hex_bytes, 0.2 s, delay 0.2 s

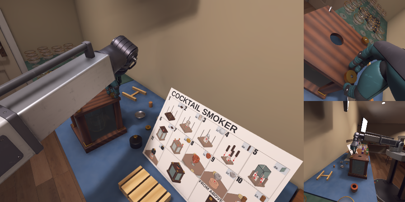R -168 375 614, 1 100 0, -62 1 78, 34, tips 15 23 122, 24 72 123, 6 72 123, -9 31 78, -18 33 68. Base. Camera 1457, -1 56 83, 100 2 0

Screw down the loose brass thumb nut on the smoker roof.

7FC809811800800800A2E800800800800800800800800800800800800800800800800800800
